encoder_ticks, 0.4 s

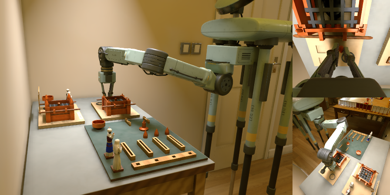R joints -6 107 92 85 72 90 14, 675 -345 58, -1 0 -100, 100 -4 -1, 14. Torso joints 590. Base. Camera 1008 834 383, -42 -87 -25, -90 43 3
1979,3267,3090,3014,2872,3072,2204,14,590,0,0,2048

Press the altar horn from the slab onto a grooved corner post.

1947,3314,3045,2970,2833,3135,2262,7,590,0,0,2048
